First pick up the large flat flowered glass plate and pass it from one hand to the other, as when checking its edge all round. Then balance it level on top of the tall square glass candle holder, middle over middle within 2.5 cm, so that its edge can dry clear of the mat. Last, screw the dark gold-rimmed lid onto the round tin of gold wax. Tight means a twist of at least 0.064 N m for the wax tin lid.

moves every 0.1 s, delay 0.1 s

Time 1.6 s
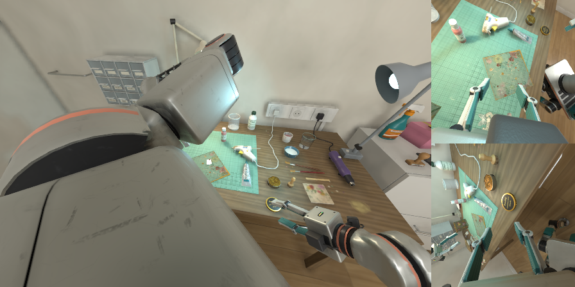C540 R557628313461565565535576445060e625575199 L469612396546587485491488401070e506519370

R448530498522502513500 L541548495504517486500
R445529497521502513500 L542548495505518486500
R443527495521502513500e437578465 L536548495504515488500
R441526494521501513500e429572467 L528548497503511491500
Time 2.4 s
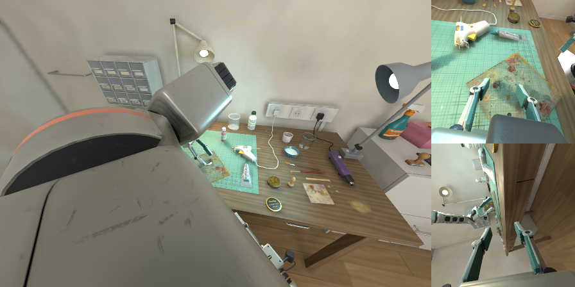C540 R519646311451514586507599488060e591622180 L489642394560576474461500408071e503536375

R470511496511501506500 L500509500
R483506497506501504500
hold
hold
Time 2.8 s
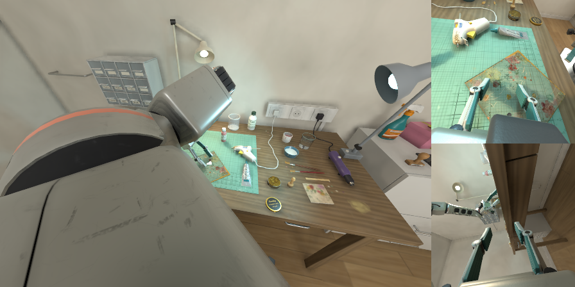C540 R509650309452500587500600500060e581627182 L489644394560576475461500408071e503539376

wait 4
R501500502
hold
hold
hold
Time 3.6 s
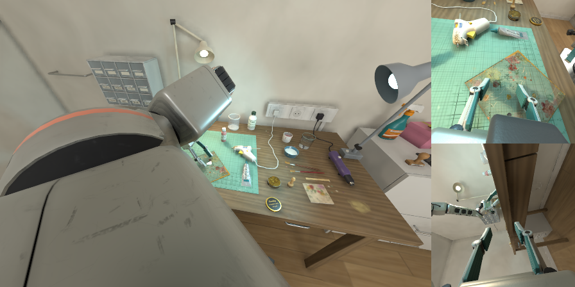C540 R509650310452500588500600500060e581627182 L489644394560576475461500408071e503539376

L500505498
L501505490
L502505480
L503504467500500501497
L504504458
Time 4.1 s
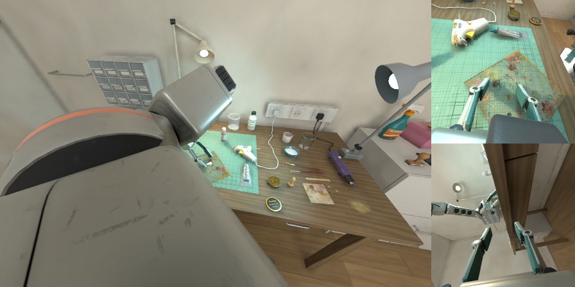C540 R509650309452500588500600500060e581627182 L489644392560576476461501408071e504538375

L505504454
L505504453
L505504453
L504504452
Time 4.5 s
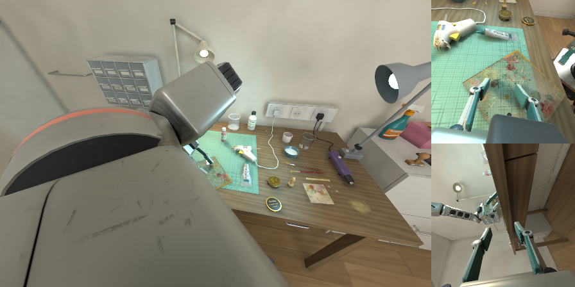C540 R509650310452500588500600500060e581627182 L490644379560577477462502407070e508536373

L504504452
L505504452497502501500e509499494
L505504452
L505504453
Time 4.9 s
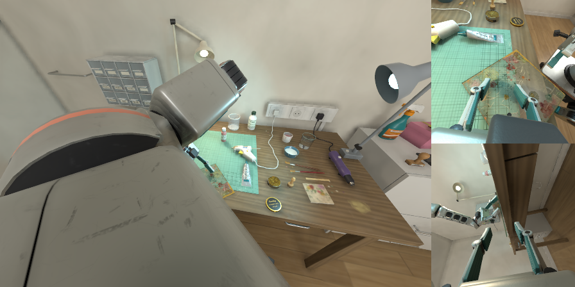C540 R509650310452500588500600500060e581627182 L492644364560577477462502408068e511534371

L504504459
L503504467
L502504479
L501504487
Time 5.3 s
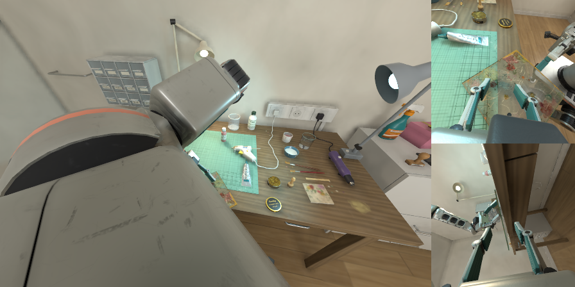C540 R509650310452500588500600500060e581627182 L493644352560576477461502408068e513534370

hold
hold
L500504497
hold
R498501503500500500493 L500497498498501501500
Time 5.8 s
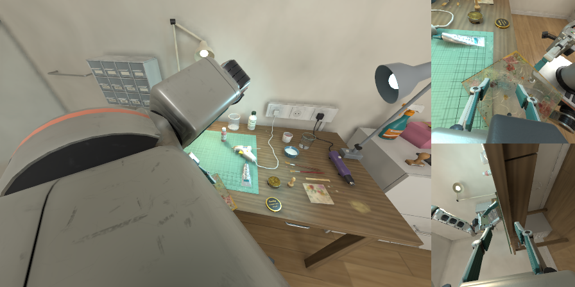C540 R509650309452500588500600500060e581627182 L493644349560576477461502408070e513534369

R495501510 L500484499499500501500
R491501518500500500482 L493468500497498499496
R487500524 L481456500493494497500
R486501526500500500495 L467453500488491495491
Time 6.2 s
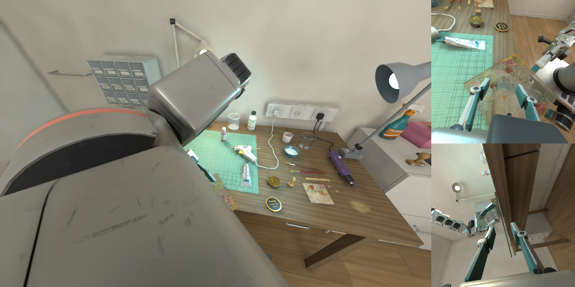C540 R507650313452500587500600500042e579628184 L492638349561576476462501407069e513530369

R486501526 L458455499484489494500
R489501522 L454458498482488493494
R491500516499500499500 L453460498482488492500
R494500510499500499463 L454462498481487492495
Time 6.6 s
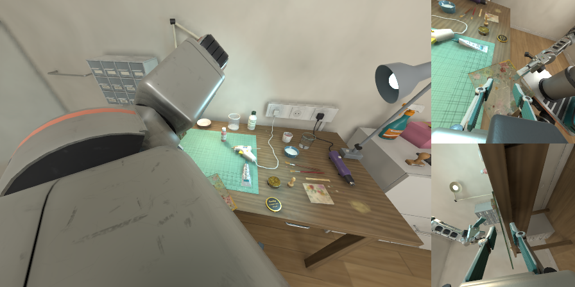C540 R503650321451499587500600500037e575628193 L479623349568568472474488404054e496520375

L455464498481487492500
L457466497481487493496
L459468497481487493500
L462471498481487493500
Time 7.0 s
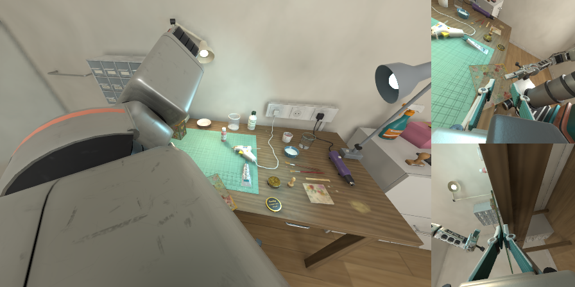C540 R502650323451500587501600500003e574628195 L464611348578556471487469406045e475516380

L464474498481487492500
L467477498481487492500
L469481498481487492500
R500498500 L472484498481487492500
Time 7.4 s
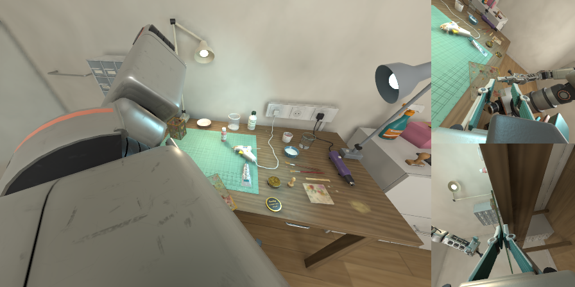C540 R502650323451500587501600500003e574628195 L452602348586543473497451413045e457515381

R500492501500499501500 L475488498481487493500
R499485501 L479492497482487493500
R499477502500498500500 L482496498482487493500
R498473503500497500500 L485499498482487492500
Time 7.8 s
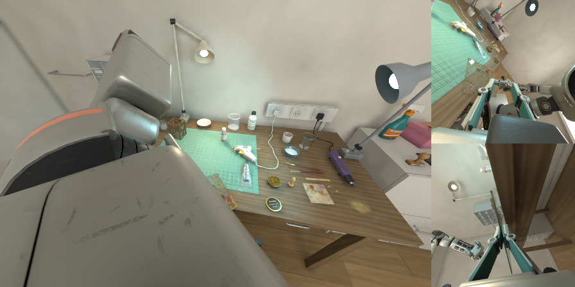C540 R502648323451501587500600499003e574628195 L444598347593530478505433426045e442518380

R497470504 L488502498482487492500
R496471505502497501500 L491506498482487493500
R496471506 L494509498482487493500
R495471507502497501500 L496513498482487493500
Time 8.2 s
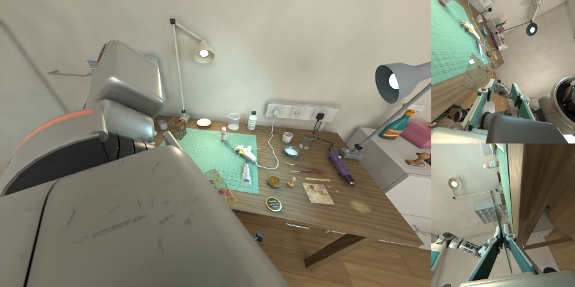C540 R501638325448502585501600499003e576627195 L440599346597519488508418443045e430524378

R494473508501497501500 L499516498482487493500
R492473510502497501500 L501519497482487493500
R492475512502497501500 L503521497482487494500
R490476514502497501500 L504523498482487494500
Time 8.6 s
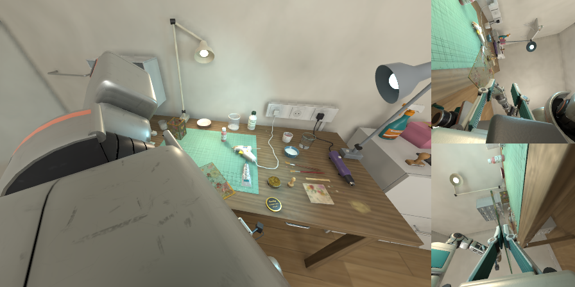C540 R499630328445501584501600499003e577626199 L440604346600509500508408463045e421532375

R489479516501497501500 L506525498482487494500
R488482518501497501500 L508527498482487494500
R487486520501497501500 L509529497482488494500
R487489519501497501500 L509527498484489494500
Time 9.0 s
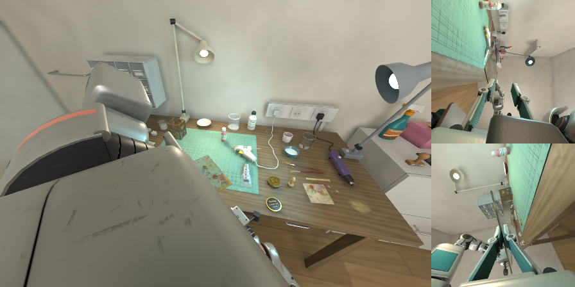C540 R495623333442500581500600500003e577623207 L442613345599502513505401484045e414542372

R489492516501497501500 L507523498486490495500
R492495511501498500500 L505516499491493497500
L503508499495496499500
R498499502
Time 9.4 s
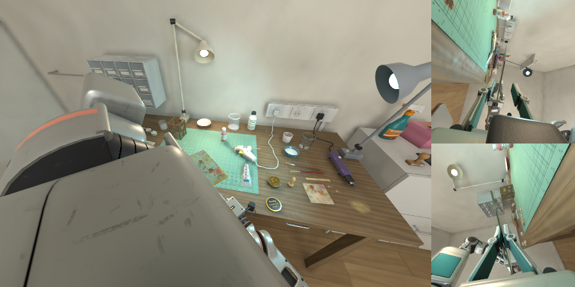C540 R492621338439500580500600500003e578619215 L444620344597499524499400499045e408550368

hold
hold
hold
hold
hold
